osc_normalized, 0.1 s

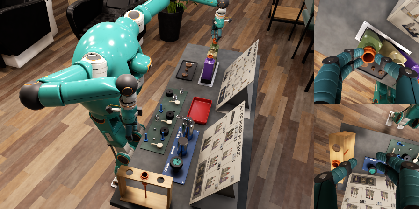R 269 -434 1092, 0 0 -100, -26 97 0, 36, tips 0 -27 145, 12 26 147, -12 26 147. L 459 536 1014, -3 3 -100, 46 -89 -4, 19, tips 0 23 145, 12 -13 146, -12 -13 146. Base. Camera 564 -1038 1866, -22 69 -69, 95 30 0

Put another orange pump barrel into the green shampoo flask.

[0.000, 0.000, 0.000, 0.000, 0.000, 0.000, 0.43, 0.000, 0.000, 0.000, 0.000, 0.000, 0.000, 0.000, 0.000, 0.000, 0.000, 0.001, -0.010, 0.000, 0.000, 0.000, 0.93, 0.000, 0.000, 0.000, 0.000, 0.000, 0.000, 0.000, 0.000, 0.000, 0.000, 0.000, 0.000]
